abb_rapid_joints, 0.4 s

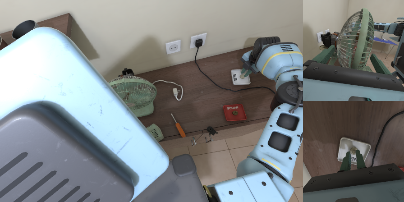R joints 102 60 -101 41 101 -74 -119, 504 -656 45, -1 0 -100, -99 -15 1, 16. L joints 63 30 -30 98 -60 67 -59, 489 56 280, -11 -99 -7, -99 11 -2, 110. Torso joints 442. Base. Camera 182 -142 786, 42 5 -91, -26 -95 -18
T_ROB_R: MoveAbsJ [102.1,60.3,-100.8,41.5,101.4,-73.6,-118.7], vmax, fine, tool0;
T_ROB_R: g_MoveTo 16.4;
T_ROB_L: MoveAbsJ [63.5,29.6,-30.2,97.8,-60.2,67.3,-59.3], vmax, fine, tool0;
T_ROB_L: g_MoveTo 109.7;
Set_torso [441.5];
Set_base [0.0,0.0,0.0];

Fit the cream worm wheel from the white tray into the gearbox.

T_ROB_R: MoveAbsJ [101.2,59.8,-100.6,40.6,101.6,-73.1,-118.9], vmax, fine, tool0;
Set_base [-0.1,-0.1,0.0];
